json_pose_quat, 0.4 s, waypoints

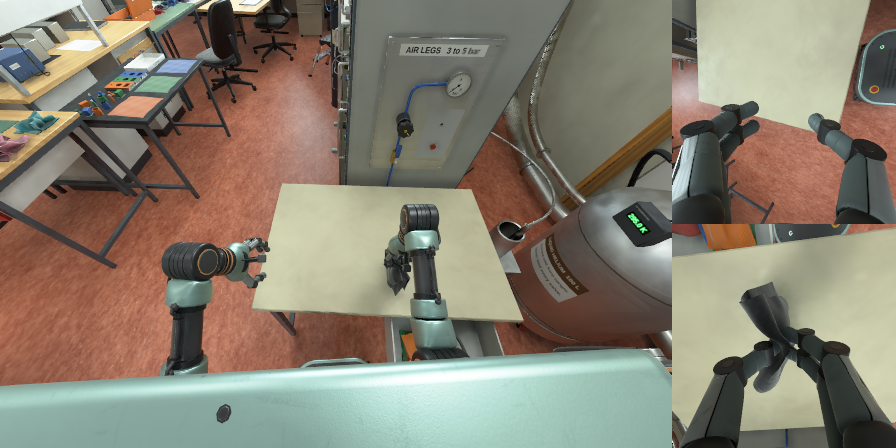R 431 -211 925, 0 0 -100, 15 99 0, 0, tips 0 -9 146, 12 5 147, -12 4 147. L 417 190 999, 39 -26 -88, -91 0 -41, 55, tips 0 36 145, 12 -35 146, -12 -36 146. Base. Head -3 55. Camera 124 -2 1591, 57 -3 -82, -5 -100 0
{"right": {"position": [0.431, -0.211, 0.925], "rotation": [0.000, 0.073, 0.997, -0.001], "gripper": 0.000, "thumb": [0.000, -0.009, 0.146], "index": [0.012, 0.005, 0.147], "middle": [-0.012, 0.004, 0.147]}, "left": {"position": [0.417, 0.190, 0.999], "rotation": [0.055, -0.665, 0.706, -0.238], "gripper": 0.055, "thumb": [0.000, 0.036, 0.145], "index": [0.012, -0.035, 0.146], "middle": [-0.012, -0.036, 0.146]}, "base": [0.000, 0.000, 0.000], "head": [-0.051, 0.960]}

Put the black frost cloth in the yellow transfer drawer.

{"right": {"position": [0.431, -0.212, 0.925], "rotation": [0.000, 0.073, 0.997, 0.000], "thumb": [0.000, 0.018, 0.131], "index": [0.012, -0.014, 0.136], "middle": [-0.012, -0.017, 0.136]}, "left": {"position": [0.417, 0.189, 0.999], "rotation": [0.056, -0.665, 0.706, -0.238], "index": [0.012, -0.036, 0.146]}, "base": [0.000, 0.000, -0.080], "head": [-0.053, 0.961]}
